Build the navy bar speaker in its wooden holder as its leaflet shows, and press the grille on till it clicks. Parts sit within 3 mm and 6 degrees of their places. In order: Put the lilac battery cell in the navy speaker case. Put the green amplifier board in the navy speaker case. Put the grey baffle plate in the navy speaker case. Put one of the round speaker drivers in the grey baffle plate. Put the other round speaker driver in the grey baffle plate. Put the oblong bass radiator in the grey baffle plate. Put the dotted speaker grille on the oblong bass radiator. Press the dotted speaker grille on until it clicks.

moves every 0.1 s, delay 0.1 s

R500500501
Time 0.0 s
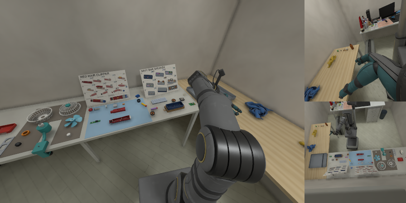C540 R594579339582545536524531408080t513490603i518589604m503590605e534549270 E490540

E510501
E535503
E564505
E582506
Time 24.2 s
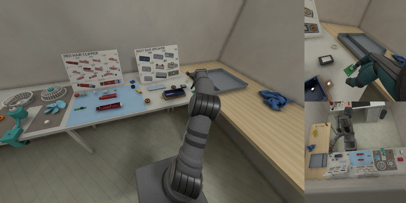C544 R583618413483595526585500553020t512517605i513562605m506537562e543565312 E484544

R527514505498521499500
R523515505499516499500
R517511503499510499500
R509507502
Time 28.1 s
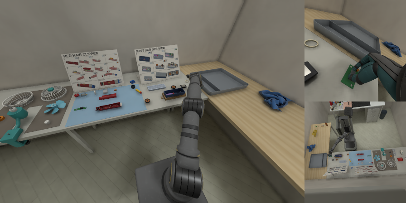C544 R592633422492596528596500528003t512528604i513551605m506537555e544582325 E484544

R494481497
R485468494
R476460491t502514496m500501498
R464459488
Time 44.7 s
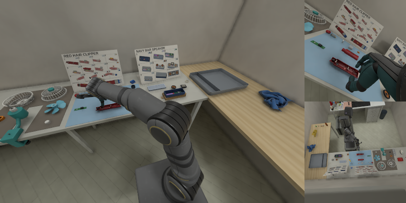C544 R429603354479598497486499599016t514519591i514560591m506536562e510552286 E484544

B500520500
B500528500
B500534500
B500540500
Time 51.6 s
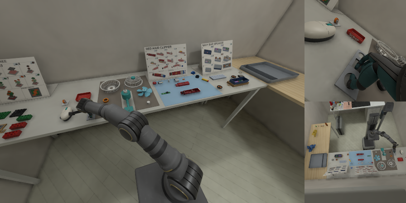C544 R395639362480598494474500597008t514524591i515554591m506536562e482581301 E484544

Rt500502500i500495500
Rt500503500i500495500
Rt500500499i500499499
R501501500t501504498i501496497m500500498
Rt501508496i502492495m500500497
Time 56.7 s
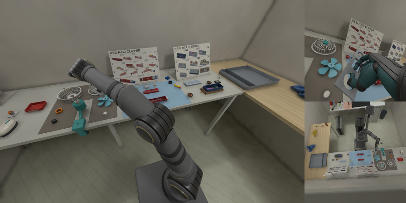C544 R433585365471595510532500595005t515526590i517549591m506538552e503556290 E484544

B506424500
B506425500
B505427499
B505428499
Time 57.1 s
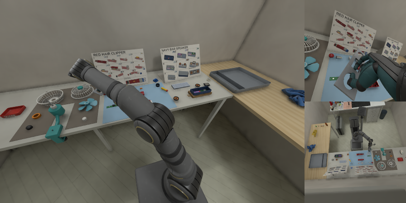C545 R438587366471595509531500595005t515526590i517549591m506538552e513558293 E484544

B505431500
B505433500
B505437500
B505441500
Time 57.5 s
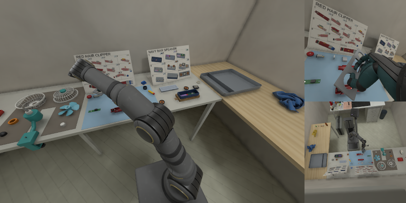C544 R437591371471595510533500594005t515526590i517549591m506538552e506562294 E484544

B504445500
B504450500
B503455500
B503461500
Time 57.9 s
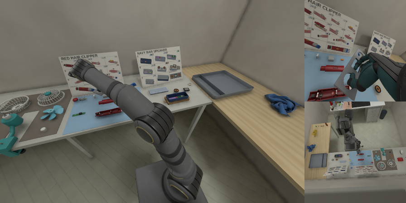C544 R431585365471595510532500595005t515526590i517549591m506538552e501556289 E484544

B503466500
B502472500
B502478500
B501485500
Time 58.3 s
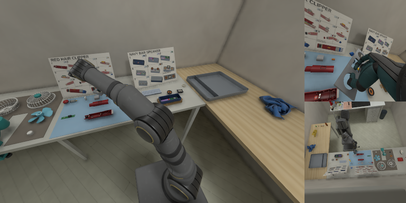C544 R435588367471595510532500595005t515526590i517549591m506538552e506559291 E484544

B501491500
hold
hold
hold
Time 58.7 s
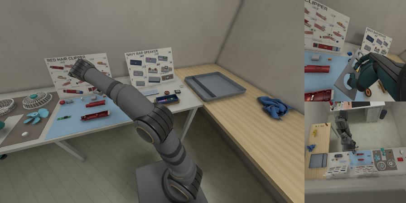C544 R433586365471595510532500595005t515526590i517549591m506538552e503556290 E484544

Rt502510495
hold
hold
R511501502500502500500
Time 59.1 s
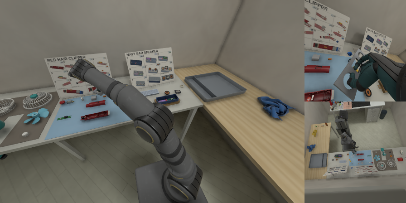C545 R433589364471595510532500595005t516526590i517549591m506538552e504559288 E484544

R522503503500504500500
R538507505500508499500
R549511506499512499500
R559515508499516498500
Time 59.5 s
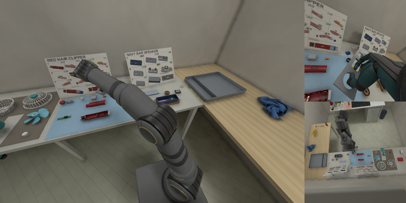C545 R440590365472595511536500593005t516526590i517549591m506538552e509556286 E484544

R564518508499520498500
R567520509499522498500
R567522508498523498500
R567522509498523498500
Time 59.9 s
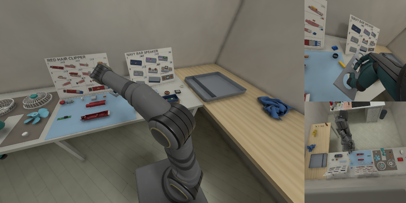C545 R459596367476596516555500584005t516526590i517549591m506538552e516553282 E484544

R567523508498523498500
R567524508498523498500
R567524509498523498500
R566525509498523498500
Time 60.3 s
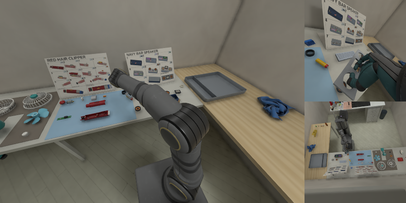C545 R480603370482597519573500568005t516526590i517549591m506538552e521552280 E484544

R566525509498523498500
R565526509498522499500
R565526509498522499500
R563527509498520499500
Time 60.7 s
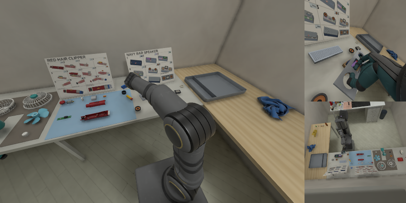C544 R498607374488597521586500551005t516526590i517549591m506538552e522548282 E484544

R559526509498518499500
R550523509499514499500
R540520507499509499500
R525513505
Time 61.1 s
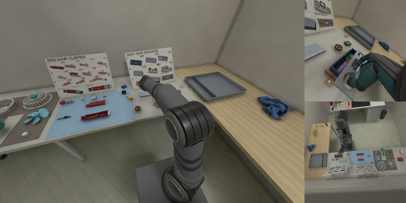C544 R518616377493598520595500531005t516526590i517549591m506538552e522549286 E484544

hold
R506502501500501500500
hold
R501500500
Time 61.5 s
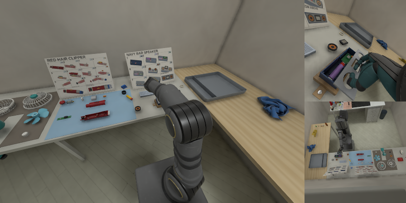C544 R522618378494598520596500528005t516526590i517549591m506538552e522549286 E484544

hold
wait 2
R501501508501500499500
R502503516503500498500
R503506525505500496500
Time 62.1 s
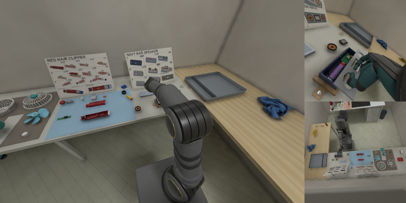C544 R523618379494598521596500528005t516526590i517549591m506538552e521550288 E484544

R503508529506500496500
R503511525505500496500
R502513518
R501513510
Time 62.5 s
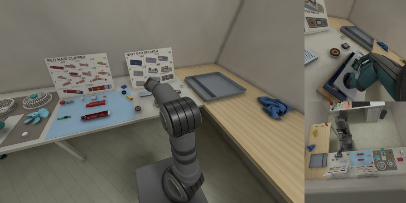C544 R524621387498597526596494528005t516526590i517549591m506538552e518552293 E484544

R501511505
R501507502
R500505500
R499503500
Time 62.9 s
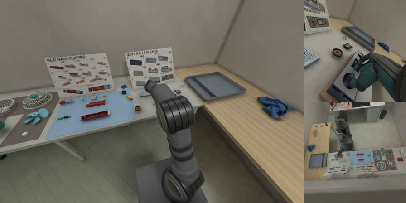C544 R524624388499596527596493528005t516526590i517549591m506538552e517553295 E484544

R497502499500500501500
R498501500500499503500
R499502500499499505500
R500501499
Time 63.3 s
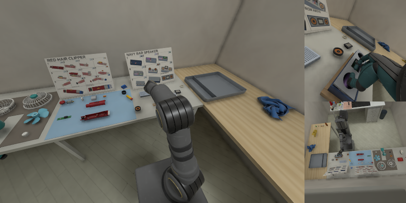C544 R523625388497596527596495528005t516526590i517550592m506538552e517553295 E484544

R501501498
R501501498498500501500
R501501498497500500500
R501501499495500499500
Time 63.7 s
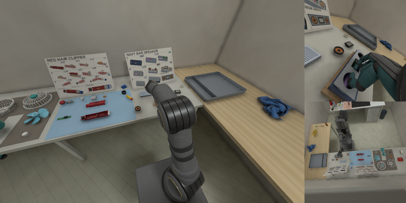C544 R523626388495597525596498529005t516526590i517549592m506538552e517553295 E484544

R500501501493500498500
R501502502491500498500
R501502502491500498500
R501502501493500498500
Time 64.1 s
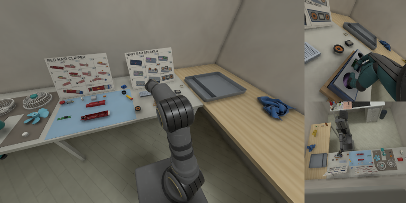C544 R523626388496598518596498529005t516526590i517549591m506538552e516555297 E484544

hold
hold
hold
hold
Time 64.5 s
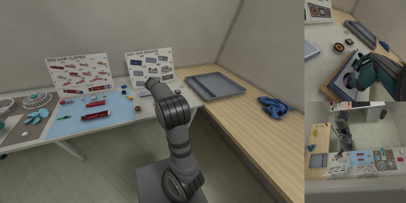C544 R523627388498599514596498529005t516526590i516550592m506538552e516555299 E484544

Rt500508497i500492496
Rt500503499i500497499
Rt500499500i500501500
Rt501498500
Rt500498500i500502500
Rt500497500i500503500
Rt500497500i500504500
Ri500504500m500499502
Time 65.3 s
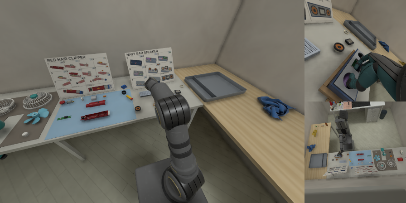C544 R523627388498599514596498529010t516523590i516552592m506538552e516555299 E484544

R500498501t499500500i499503500m500499505
R500492500
R500484500t498502500i498500500m500500505
R501477498t499501500i499500500m499500505
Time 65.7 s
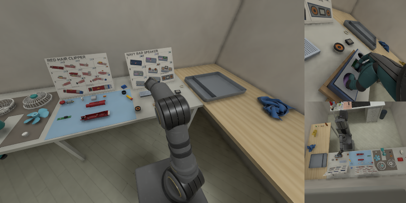C544 R523626388498599513596498529012t516522590i516556592m506537556e516555298 E484544

R501474498m499500505
R501479498
Rm500500502
hold
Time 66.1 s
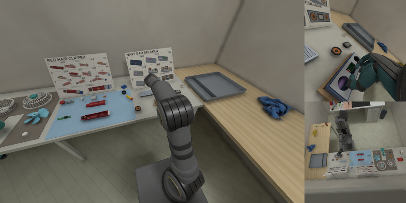C544 R523619387498599514596498529011t515523590i515556592m505537562e517554296 E484544

hold
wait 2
Rt500500501i500501502
Rt500494507i498508508
Rt500483513i498520513
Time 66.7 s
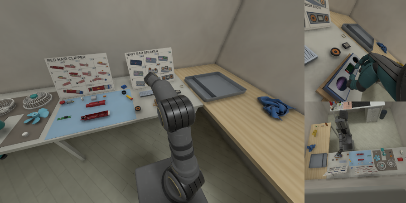C544 R523618387498599514596498529011t515523591i515557593m505537562e517554296 E484544

Rt500473512i499526510
Rt499474506i500522504
Rt498483501i500514499
Rt498491499i500506499
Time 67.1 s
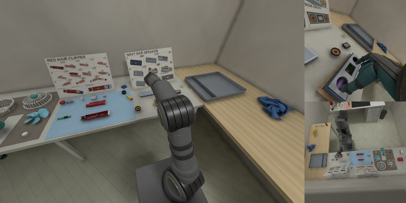C544 R523618387498599514596498529055t514494604i513587604m505537562e517554296 E484544

hold
hold
R492494495501498501500t500506501i500498501
R483489489503495502500t500511501i500492501
R470487481507490503500t500512501i500489502
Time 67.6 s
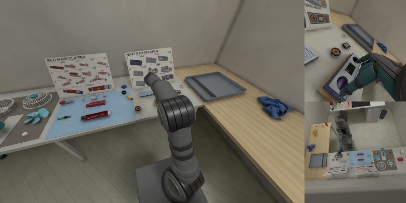C544 R522617386497599514596498530057t513493604i513588604m505537562e518553296 E484544

R461489475510486504500t500507500i500489500
R454493472512482506500t500504500i500495500
R451497471513480508500t500503500i500496500
R450502471513479509500t500504500i500498500
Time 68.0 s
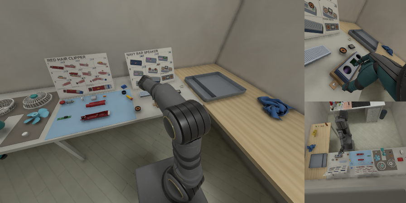C544 R508614378488596525589499546040t513503605i513576605m505537562e523549283 E484544

R450506471513479509500t500510500i500492500m500500498
R449510472512479510500t500501500i500499500m500499500
R449514473511480510500
R454517478508484509500m500500501
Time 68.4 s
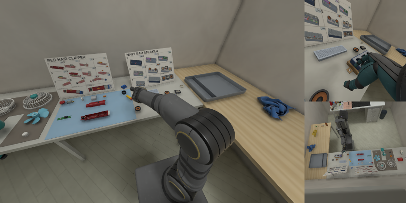C544 R492616370473590534577499564034t513507605i513572605m505536562e528547275 E484544

R462518483505488507500
R476514490503493504500
hold
R495503499
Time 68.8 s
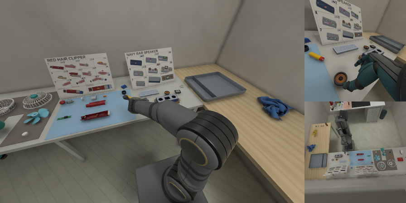C545 R483623364464587535570500572037t513505605i513573605m505537562e528550273 E484544

hold
hold
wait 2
R496506504
R492512508
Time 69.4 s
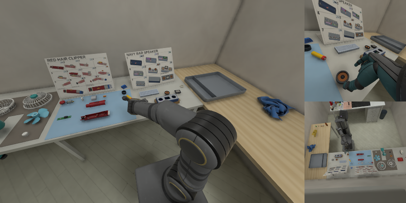C544 R482621366464587535569500572037t513505605i513573605m505537562e527547275 E484544

R488519511
R487522511
R490520509
R493517507
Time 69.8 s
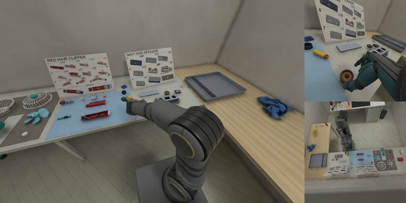C544 R479625368464587535569500572037t513505605i513573605m505537562e523548279 E484544

R496511505
hold
hold
hold
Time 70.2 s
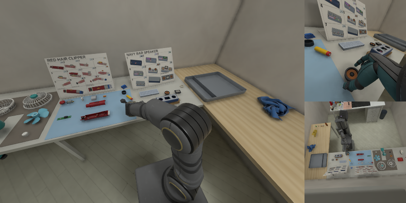C545 R477633368464587535569500572037t513505605i513573605m505537562e520552281 E484544

hold
Rt500504500i500496500
hold
Rt500504500i500496500
Rt500504500i500495500
Rt500504500i500495500
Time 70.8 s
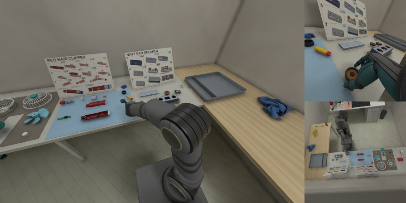C544 R477630370464587535569500572031t513509605i513570605m505537562e519549282 E484544

Ri500495500
Rt500504500i500495500
Rt500504500i500495500
Rt500500499i500499500
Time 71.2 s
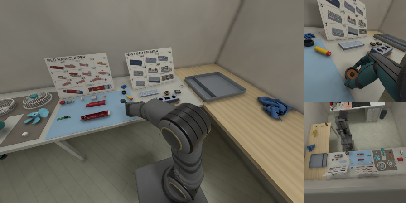C544 R477630370464587535569500572025t513512605i513564606m505537562e519549282 E484544

Rt500506499i501493499m500500499
Rt500513498i501487497m500500497
Rt501517497i502484496
Rm500500497
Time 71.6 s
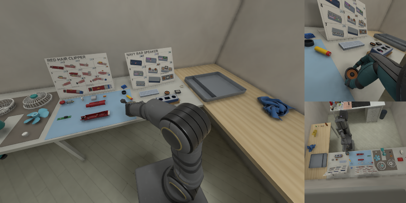C544 R477630370464587535569500572023t513513604i513562605m505537560e519549282 E484544

Rt502518497i502484497m500500497
hold
Rm500500497
hold
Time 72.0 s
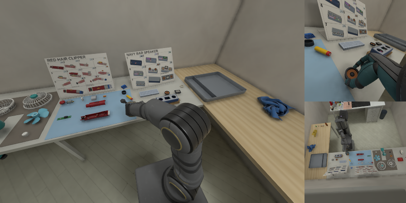C545 R477633368464587535569500572023t513514604i513563606m505537557e520552281 E484544

hold
R505490500i501483496m500500498
R511479501500502500500
R522465503500505500500
R533458506500510500500m500501498
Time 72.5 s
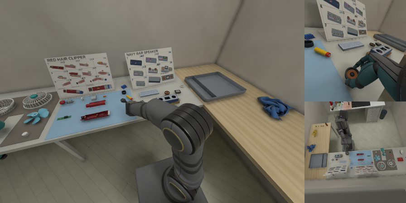C545 R478631368464587535569500572023t513514604i512562605m505537555e521551279 E484544

R545457509500515500500
R554462512499520500500
R558471515499523500500
R560481517500525500500
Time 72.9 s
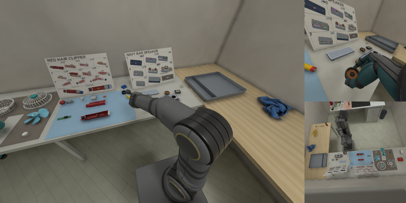C544 R492614373470587540580500559023t513514604i512562605m505538553e528547276 E484544

R560491519500525500500
R558500521500524500500
R550508520500520499500
R538512517500514499500
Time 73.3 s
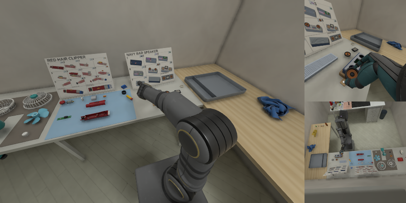C544 R508611378480587546592501539023t513514604i512562605m505538553e528547277 E484544

R524511512
R513506507500504500500t500517497
hold
hold
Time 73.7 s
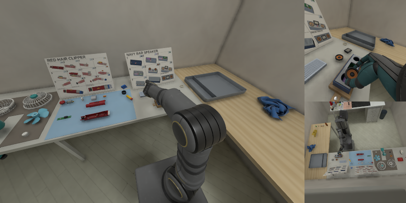C544 R518614382486587548596500528023t513514604i512562605m505538553e526548281 E484544

hold
R500500500
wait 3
R499503506
R497506511
